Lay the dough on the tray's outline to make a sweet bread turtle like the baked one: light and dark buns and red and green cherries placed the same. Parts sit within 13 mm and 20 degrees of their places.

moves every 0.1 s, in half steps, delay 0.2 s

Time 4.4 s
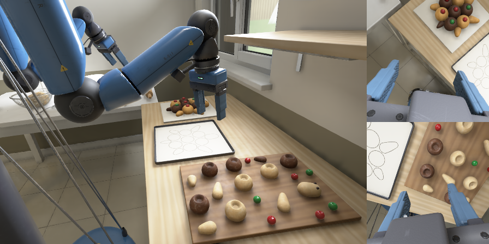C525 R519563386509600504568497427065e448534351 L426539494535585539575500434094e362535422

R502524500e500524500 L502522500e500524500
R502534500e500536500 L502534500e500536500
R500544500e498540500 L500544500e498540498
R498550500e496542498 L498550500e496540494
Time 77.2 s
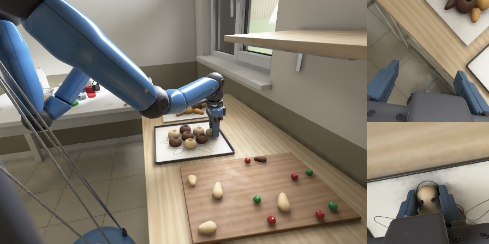C525 R530616450500600500515500401038e477551390 L426577494535585539575500434094e362573422

hold
hold
hold
hold
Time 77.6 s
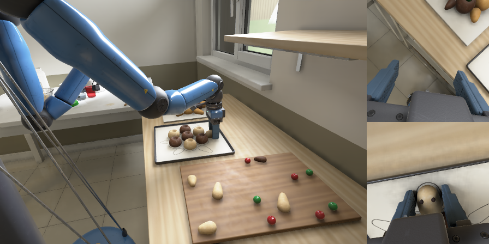C525 R530616450501600500515500401046e477552390 L426577494535585539575500434094e362573422

R500486500
R500468500
R500448498
R499438494500498502497
R498442476500490502500
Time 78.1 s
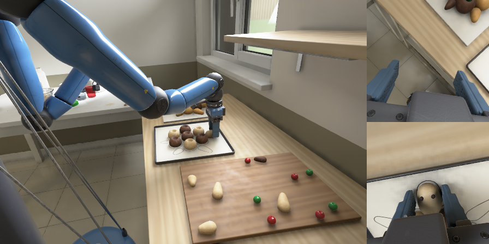C525 R530613450501600500515500401046e477552390 L426577494535585539575500434094e362573422

R496454454500480500500
R492474430500470500500
R492492410498462500500
R492500402498460500500
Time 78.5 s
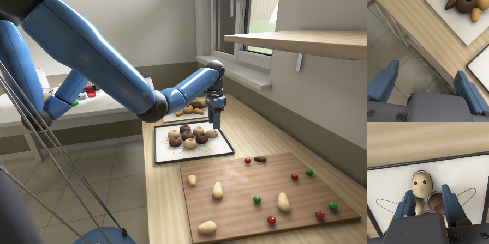C525 R529601445500600501522500403043e476555387 L426577494535585539575500434094e362573422

R490502403500458498500
R490502403502458496500
R492502402503460494500
R492500402501460492500
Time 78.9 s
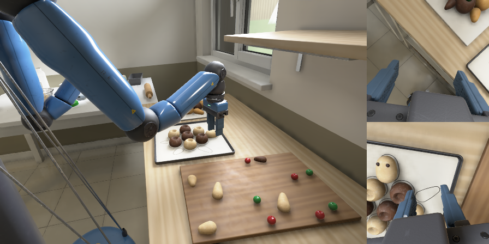C525 R528599425501600501551500414043e469563374 L426577494535585539575500434094e362573422

R490500403499458492500
R490502403497458492500
R492504402498458494500
R492506402496458496500
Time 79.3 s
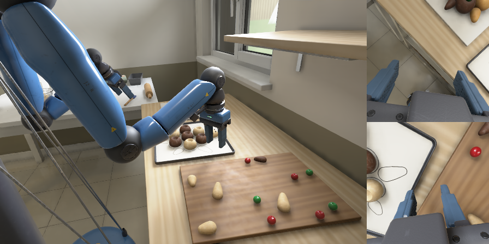C525 R526599403506600504575498434043e459569360 L426577494535585539575500434094e362573422

R492508404494460497500
R492512406492460499500
R492512410492462501500
R494510432494472502500
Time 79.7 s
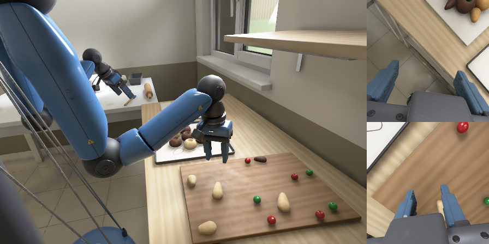C525 R524601382508600504592494461043e450572351 L426577494535585539575500434094e362573422

R496508458494482502500
R498504480
R499502494498498500500
hold
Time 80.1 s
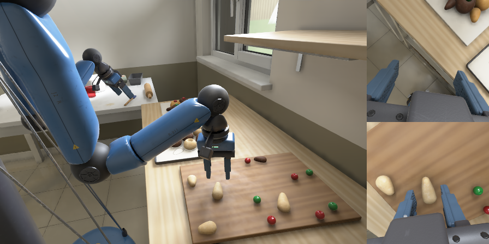C525 R522603366507600502598494482043e446573348 L426577494535585539575500434094e362573422

hold
R500520500499502506500
R498542500499506512500
R500546500499506510500
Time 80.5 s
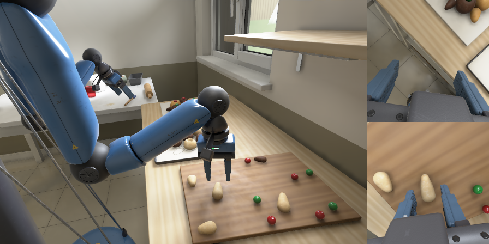C525 R522604366506600501598494483043e445573348 L426577494535585539575500434094e362573422

R500538500498502504488
R500524500
R498512498
hold
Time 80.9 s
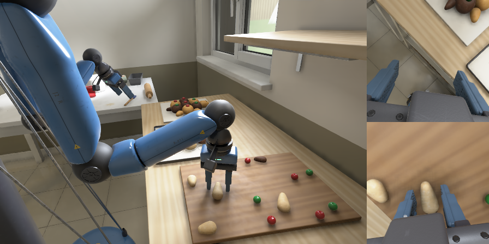C525 R522613366500600500598500480043e446572348 L426577494535585539575500434094e362573422

R500502500
hold
hold
R500498500
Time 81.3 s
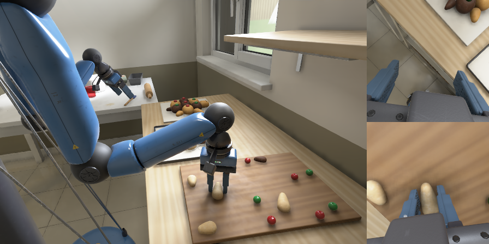C525 R522614365500600500598500480031e446573348 L426577494535585539575500434094e362573422

hold
hold
hold
R500500500500500500497
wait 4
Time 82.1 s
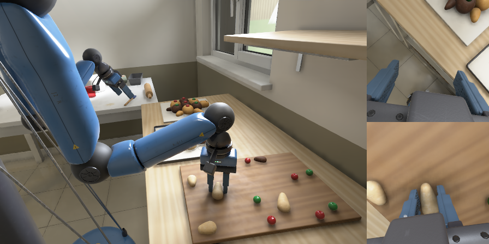C525 R522614366500600500598500480031e446573348 L426577494535585539575500434094e362573422

hold
hold
hold
R500498500500500500497
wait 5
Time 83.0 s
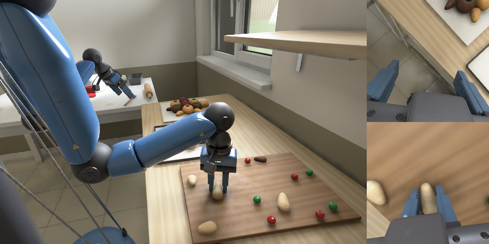C525 R522614366500600500598500480028e446573348 L426577494535585539575500434094e362573422

hold
R500484500501500494500
R500466500503500488500
R498448502503500488500
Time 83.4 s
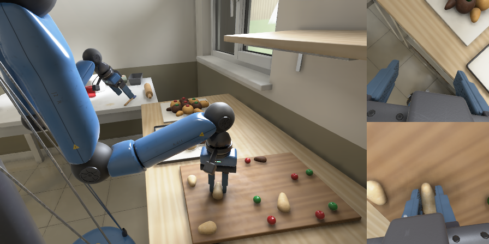C525 R522614366501600500598499480026e446573348 L426577494535585539575500434094e362573422

R499440510503502490500
R499448534503504492500
R495464563505504494500
R493482587506506498500
